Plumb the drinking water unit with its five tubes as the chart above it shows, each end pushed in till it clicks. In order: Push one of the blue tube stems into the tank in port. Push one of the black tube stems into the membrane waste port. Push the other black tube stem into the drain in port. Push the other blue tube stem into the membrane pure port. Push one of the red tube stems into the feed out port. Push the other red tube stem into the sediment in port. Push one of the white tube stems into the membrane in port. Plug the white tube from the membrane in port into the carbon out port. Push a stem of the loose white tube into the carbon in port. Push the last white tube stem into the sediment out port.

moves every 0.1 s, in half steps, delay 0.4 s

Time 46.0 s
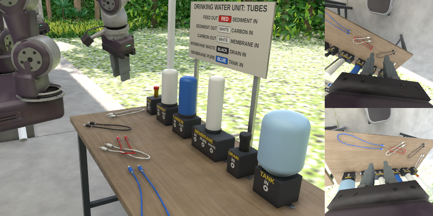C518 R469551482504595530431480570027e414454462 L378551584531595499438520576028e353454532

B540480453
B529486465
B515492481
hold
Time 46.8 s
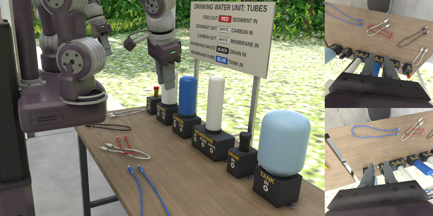C518 R502552463510595528452480586027e440454459 L441551585528596492460520590028e400454542

hold
hold
hold
hold
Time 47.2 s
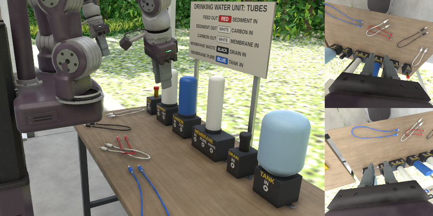C518 R501551464511595528452480586027e441454458 L439551586529595491460520589028e400454542

hold
R500502500 L500502500
R502512500e500512500 L502512500e500512500
R500524500e500526500 L500524500e500526500
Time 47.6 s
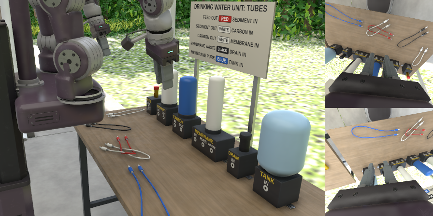C518 R501551463511595528452480586027e441454458 L440551586529595492460520589028e400454542

R500534500e498536500 L500534500e500536498
R500542500e502540500 L500542500e502540502
R500552500e508542498 L500552500e504542508
R500548500e506542498 L500548500e502542504
